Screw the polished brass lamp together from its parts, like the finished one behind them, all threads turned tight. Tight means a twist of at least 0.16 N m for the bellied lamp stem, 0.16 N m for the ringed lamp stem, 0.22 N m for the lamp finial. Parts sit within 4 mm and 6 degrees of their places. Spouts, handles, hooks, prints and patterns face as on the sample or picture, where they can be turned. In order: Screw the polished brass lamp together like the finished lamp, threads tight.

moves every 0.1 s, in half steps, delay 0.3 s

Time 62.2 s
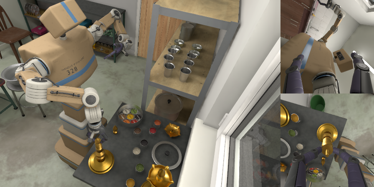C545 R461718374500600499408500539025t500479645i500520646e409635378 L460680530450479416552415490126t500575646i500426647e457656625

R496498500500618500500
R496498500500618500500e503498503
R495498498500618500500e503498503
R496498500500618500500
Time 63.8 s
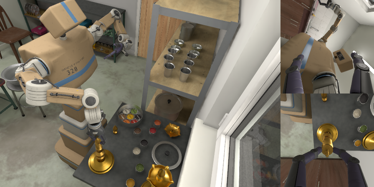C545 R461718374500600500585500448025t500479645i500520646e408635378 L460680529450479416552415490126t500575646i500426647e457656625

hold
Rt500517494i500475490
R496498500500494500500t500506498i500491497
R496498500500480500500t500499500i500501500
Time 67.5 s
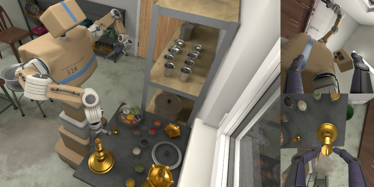C545 R461718374500600500454499411031t500476645i500523646e408631380 L460680530450479416553415490126t500575646i500426647e457656625

R497498499500554500500t500517494i500476490
R496498502499576498500t500523491i500467484
R496498502500594500500i500469485
R496498500500606500500t500522491i500468484e506512499
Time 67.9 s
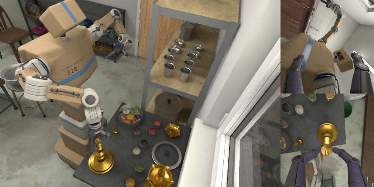C545 R461718374500600500434500425027t500477645i500521646e408632379 L460680529450479416552415490126t500575646i500426647e457656625

R497498499500614500500
R497496499500614500500e506502504
R497498499500616500500
R497498499500614500500e507498506
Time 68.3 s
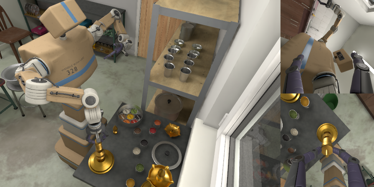C545 R461718374500600500401500488025t500478645i500520646e408635378 L460680530450479416553416490126t500575646i500426647e457656625

R497498499500616500500e505496507
R497498499500614500500
R497498499500614500500e505502502
R497498499500614500500
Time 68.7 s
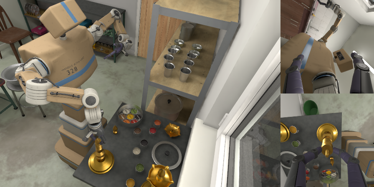C545 R461719374500600500425500566025t500479645i500520646e409635379 L460680530450479416553415490126t500575646i500426647e457656625

R497498499500614500500e504498505
R497498499500614500500e502496505
R496498500500616500500
R497498497500614500500e503502501
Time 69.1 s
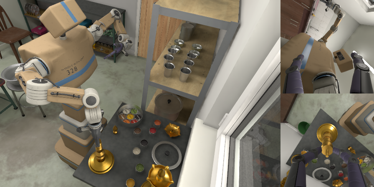C545 R461719374500600500498500600025t500479645i500520646e409635378 L460680529450479416553416490126t500575646i500426647e457656625

R497498497500614500500
R496498500500616500500e501498502
R496498500500616500500
R496498500500616500500e501498502
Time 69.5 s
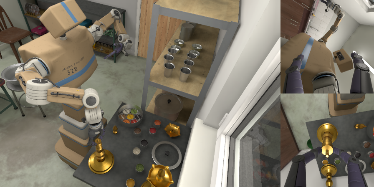C545 R461719374499600500572500569025t500479645i500520646e409636378 L460680530450479416552415490126t500575646i500426647e457656625

R495498498500616500500e502496504
R496498500500610500500
R496498500500592500500e502506499
R496498500500568500500
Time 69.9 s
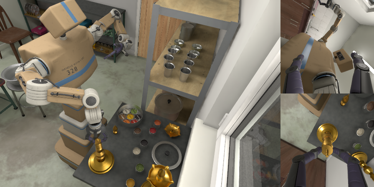C545 R461719374500600500600500493025t500479645i500520646e409635378 L460680529450479416552415490126t500575646i500426647e457656625

R496498500500538500500
hold
hold
hold
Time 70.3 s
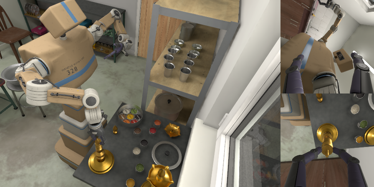C545 R461719374500600500584500446025t500479645i500520646e409636378 L460680529450479416552415490126t500575646i500426647e457656625

R496498500500498500500t500511496i500483494
R496498500500494500500t500499500i500499500
R496498500500480500500t500498500i500502500
R496498500500464500500t500498500
R497498499502442499500
